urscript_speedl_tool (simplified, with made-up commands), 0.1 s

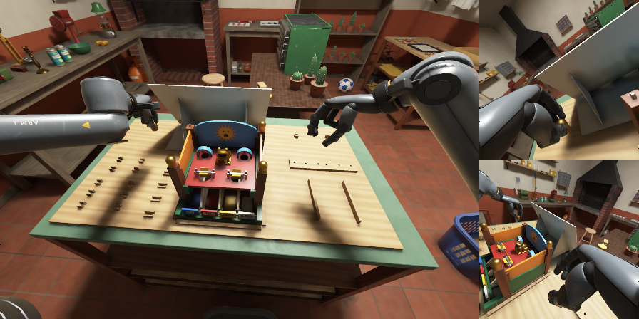R 209 293 371, -37 91 -18, -44 0 90, 30, tips 17 23 123, 26 70 125, 6 70 125, -13 40 66. L -288 348 508, -2 97 23, 18 23 -96, 10, tips 16 -34 122, 25 -59 124, 6 -62 125, -14 -43 56. Base. Head 3 46. Camera 541, 0 72 70, 100 0 0

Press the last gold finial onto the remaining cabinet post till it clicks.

right: speedl(in_tool([0.000, 0.000, 0.000, 0.00, 0.00, 0.00]), a=5)
right: rq_move(176)
right: set_thumb([0.000, 0.000, 0.000])
right: set_index([0.000, 0.000, 0.000])
right: set_middle([0.000, 0.000, 0.000])
right: set_ring([0.000, 0.000, 0.000])
left: speedl(in_tool([0.204, 0.038, -0.158, 0.04, 0.14, 0.43]), a=5)
left: rq_move(255)
left: set_thumb([0.000, 0.000, 0.000])
left: set_index([0.000, 0.000, 0.000])
left: set_middle([0.000, 0.000, 0.000])
left: set_ring([0.000, 0.000, 0.000])
set_base([0.000, 0.000, 0.00])
set_head([0.00, 0.00])
